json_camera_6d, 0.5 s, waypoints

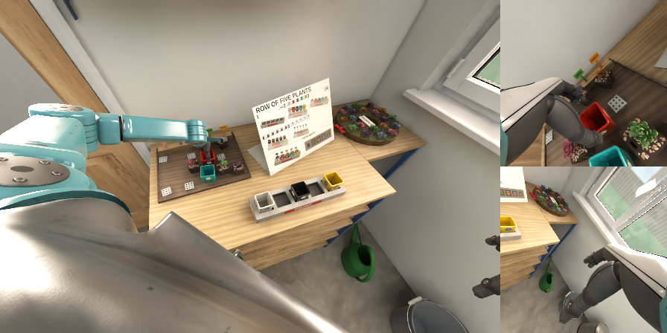R 429 177 321, 0 62 79, 77 -50 40, 96, tips 15 -12 123, 21 106 124, 4 106 125. L -185 -65 775, 0 62 78, 29 75 -60, 71, tips 15 -3 124, 21 -90 125, 4 -89 125. Base. Head 32 52. Camera 655, 0 -62 -78
{"right": {"position": [0.429, 0.177, 0.321], "rotation": [-0.642, -0.601, 0.476, 0.767, -0.505, 0.396], "gripper": 0.096, "thumb": [0.015, -0.012, 0.123], "index": [0.021, 0.106, 0.124], "middle": [0.004, 0.106, 0.125]}, "left": {"position": [-0.185, -0.065, 0.775], "rotation": [0.957, -0.227, 0.181, 0.291, 0.748, -0.596], "gripper": 0.071, "thumb": [0.015, -0.003, 0.124], "index": [0.021, -0.090, 0.125], "middle": [0.004, -0.089, 0.125]}, "base": [0.000, 0.000, 0.000], "head": [0.560, 0.902]}

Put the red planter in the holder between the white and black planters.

{"right": {"position": [0.429, 0.177, 0.322], "rotation": [-0.642, -0.601, 0.476, 0.767, -0.505, 0.396], "gripper": 0.096, "thumb": [0.015, -0.012, 0.123], "index": [0.021, 0.106, 0.124], "middle": [0.004, 0.106, 0.125]}, "left": {"position": [-0.185, -0.047, 0.799], "rotation": [0.957, -0.227, 0.180, 0.290, 0.749, -0.596], "gripper": 0.072, "thumb": [0.015, -0.004, 0.124], "index": [0.021, -0.090, 0.125], "middle": [0.004, -0.090, 0.125]}, "base": [0.000, 0.000, 0.000], "head": [0.559, 0.902]}
